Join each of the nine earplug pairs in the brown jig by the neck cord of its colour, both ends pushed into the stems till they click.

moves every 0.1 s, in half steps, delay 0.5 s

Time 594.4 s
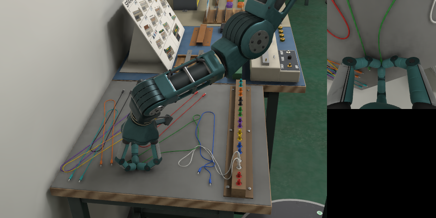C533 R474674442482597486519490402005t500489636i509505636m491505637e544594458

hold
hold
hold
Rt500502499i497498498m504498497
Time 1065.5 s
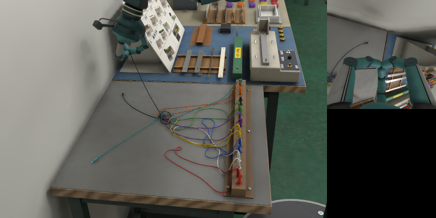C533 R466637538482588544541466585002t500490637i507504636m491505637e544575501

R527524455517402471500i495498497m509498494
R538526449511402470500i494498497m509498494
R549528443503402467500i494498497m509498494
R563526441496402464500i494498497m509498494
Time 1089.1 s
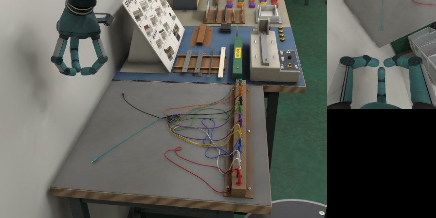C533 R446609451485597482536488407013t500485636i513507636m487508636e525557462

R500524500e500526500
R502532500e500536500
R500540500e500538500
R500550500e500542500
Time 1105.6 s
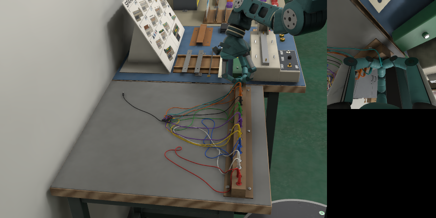C533 R559666532525591468596480517000t500491635i508505635m495503635e587598494

R502500500540474544500t500512491i480493484m518490480
R502502502542474544500t500513491i479492483m518490479
R502502502538478534500t500512492i481493485m517491481
R500502502531484525500t500509494i484496489m514493485
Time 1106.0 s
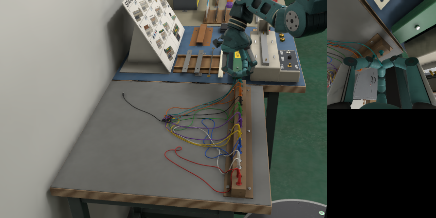C533 R559660532521593471597484519000t500491635i508505636m495503635e588599491

R498502500516492513500i484496489
Rt500509495i484496490
R500500502i485496490
Ri485496490
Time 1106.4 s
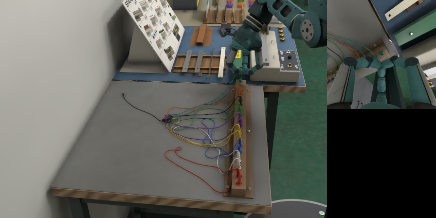C533 R558658533492600501594507535000t500491635i508505636m495503635e594599474

Ri485496490
Ri485496489
R494506503503498504500i485496489m514493484
R489516508505498507500i485496489m514493484
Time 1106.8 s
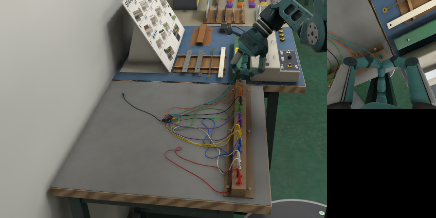C533 R558659533480597514590512542000t500491635i508505636m495503635e595599468

R491520508i485496490m514493484
R497520505i485496490m514493484
R498516500500500502500i485496490m514493484
R500512500i485496490m514493484
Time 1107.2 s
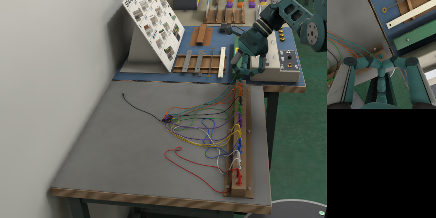C533 R558659534480597514590512543000t500490636i508505636m495503635e594599468

R502506498i485496490m514493484
R501504496i485496490m514493484
R503506495i484495489m515492483
R504506497t500510493i482494488m516491481
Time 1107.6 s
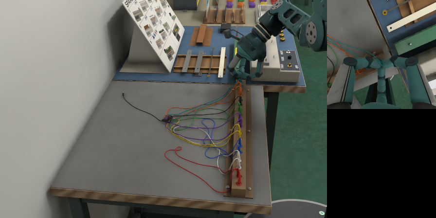C533 R556663535477596516589514544000t500490636i508505636m495503635e594599469

R502508498t500512492i481493486m518491479
R500508498t500513491i480492484m519490477
R500510498i480492484m519490477
R500512498i480492484m519490477
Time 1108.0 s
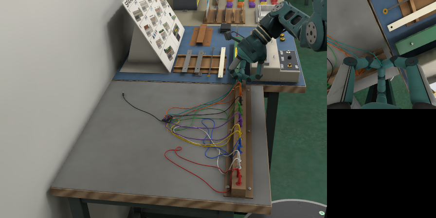C533 R556664535476596516589515544000t500490636i509505636m495503635e594599469

R500512498i480492485m519490478
R500512498i480492485m519490478
R502514498i480493485m519490478
R501518496i480493485m519490478
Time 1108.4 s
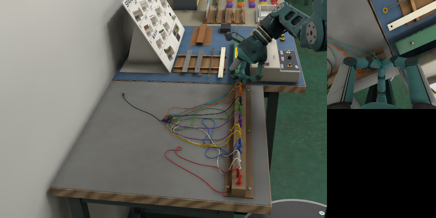C533 R557664535476596516589515544000t500491635i509505636m495503635e594599469

Ri480493485m519490478
R501514496t500514489i481489482m516491484
hold
hold
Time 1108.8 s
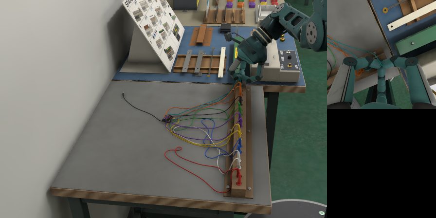C533 R556665535476596517589515544000t500491635i509505635m495503634e594599469

R502508498t500512492i484491487m513492488
R500504500t500505497i493496496m506497496
R500502500t500499500i499500500m500500499
R500502500497500496500i501500500m499501500
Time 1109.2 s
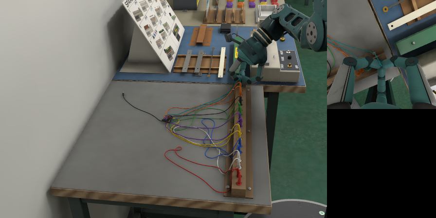C533 R557665535476596517589515544000t500490635i509505635m495503634e594599469

R498498500491500485500t500498500i501501500m498501500
R498492502483500474500t500498500i502501500m498501500
R496490503479500471500t500497500i502501500m498501500
R497490505479500471500m498501500
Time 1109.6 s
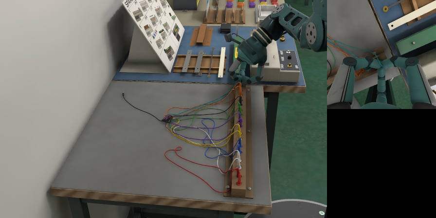C533 R556665535476596516589515544000t500490635i509505635m495503634e594599469

R496494503487500482500t500499500m497502500
Rm496502501
Rt500500501i501500501m496502502
R502498498500500500500t500502501i499499501m501500502
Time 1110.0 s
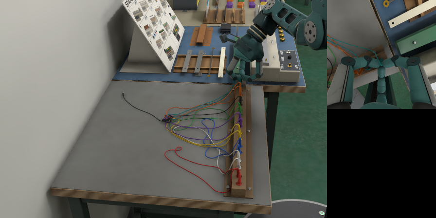C533 R557664534489599508590507543006t500487635i511506636m493504634e594599473

Rt500504501i496498501m503498501
Rt500505500m504498500
Rt500505500i495497500m504497500
Rt500499500i500500499m504498500
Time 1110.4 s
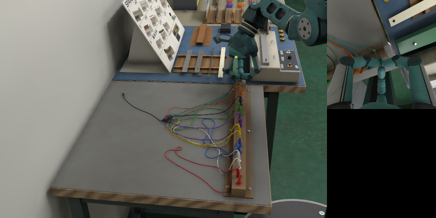C533 R556663535500600500591500542009t500486635i512507636m490505635e593599479

Rm504498500
R500502500m505497500
Rt500504498i495497497m503498497
Rt500508495i489494493m508496492
